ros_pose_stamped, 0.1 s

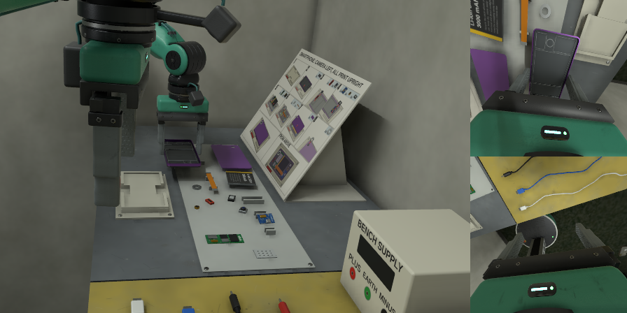R 436 -244 262, 0 0 -100, 0 -100 0, 110. L 497 396 51, 1 0 -100, -99 -14 -1, 75. Base. Camera 496 -703 451, 11 93 -35, 99 -8 10
right_pose: {position: {x: 0.4365, y: -0.2443, z: 0.2625}, orientation: {x: 1.000, y: 0.000, z: -0.001, w: 0.000}}
right_gripper: {position: 0.1100}
left_pose: {position: {x: 0.4965, y: 0.3963, z: 0.0505}, orientation: {x: -0.754, y: 0.657, z: -0.005, w: 0.001}}
left_gripper: {position: 0.0747}
base: {forward: 0.0000, left: 0.0000, turn_left: 0.000}

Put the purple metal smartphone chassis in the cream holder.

right_pose: {position: {x: 0.4366, y: -0.2443, z: 0.2626}, orientation: {x: 1.000, y: 0.000, z: -0.001, w: -0.001}}
left_pose: {position: {x: 0.4729, y: 0.3458, z: 0.0526}, orientation: {x: -0.754, y: 0.657, z: -0.004, w: -0.001}}
left_gripper: {position: 0.0702}
